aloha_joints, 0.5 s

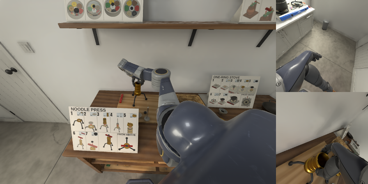R joints 44 89 -94 40 58 -98 107, 552 -548 208, 0 0 -100, -40 -92 0, 47, tips 14 16 124, 24 78 125, 6 78 125, -10 43 56, -22 42 51. L joints 99 86 -41 110 82 -106 107, 366 458 433, 61 -37 -70, -10 -91 40, 96, tips 15 12 123, 21 -106 124, 4 -106 125, -13 -107 122, -28 -104 102. Torso joints 596. Base. Head -47 40. Camera 91 -62 687, 52 -56 -65, -73 -69 0
[1.732, 1.493, -0.714, 1.914, 1.427, -1.848, 1.866, 1.00, 0.015, 0.012, 0.123, 0.021, -0.106, 0.124, 0.004, -0.106, 0.125, -0.013, -0.107, 0.122, -0.028, -0.104, 0.102, 0.772, 1.560, -1.647, 0.690, 1.013, -1.718, 1.867, 0.49, 0.014, 0.016, 0.124, 0.024, 0.078, 0.125, 0.006, 0.078, 0.125, -0.010, 0.043, 0.056, -0.022, 0.042, 0.051, 0.596, 0.000, 0.000, 0.000, -0.814, 0.700]

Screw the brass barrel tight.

[1.733, 1.493, -0.712, 1.915, 1.428, -1.849, 1.866, 1.00, 0.015, 0.012, 0.123, 0.021, -0.106, 0.124, 0.004, -0.106, 0.125, -0.013, -0.107, 0.122, -0.028, -0.104, 0.102, 0.940, 1.586, -1.676, 0.967, 1.009, -1.548, 1.675, 0.57, 0.014, 0.011, 0.124, 0.024, 0.083, 0.125, 0.005, 0.082, 0.125, -0.010, 0.043, 0.056, -0.021, 0.041, 0.052, 0.596, 0.000, 0.000, 0.000, -0.813, 0.700]
